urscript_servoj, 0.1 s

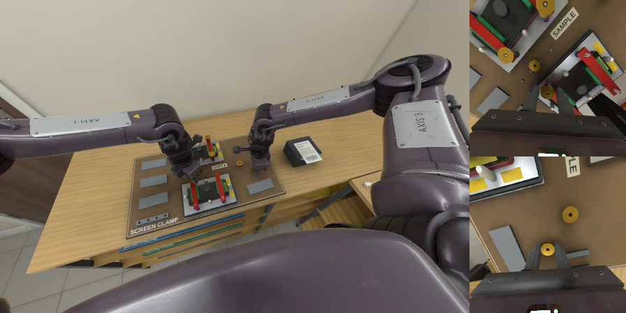R joints 102 41 -128 105 -59 2 -112, 451 -208 28, 0 1 -100, 99 -13 0, 27. L joints 99 22 -112 100 -70 5 117, 451 61 83, 0 0 -100, -77 -63 0, 34. Torso joints 771. Base. Camera 127 -21 622, 57 -16 -81, -27 -96 0
servoj([1.7814, 0.7181, -2.2255, 1.8247, -1.0279, 0.0322, -1.9476]) # right
rq_move(193) # right
servoj([1.7358, 0.3755, -1.9497, 1.7461, -1.2279, 0.0913, 2.0449]) # left
rq_move(176) # left
set_torso([0.771])
set_base([0.000, 0.000, 0.0000])

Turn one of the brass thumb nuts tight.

servoj([1.7806, 0.7180, -2.2260, 1.8239, -1.0268, 0.0319, -1.9483]) # right
rq_move(255) # right
servoj([1.7344, 0.3750, -1.9507, 1.7437, -1.2275, 0.0910, 2.4220]) # left
set_base([0.000, 0.000, -0.0003])
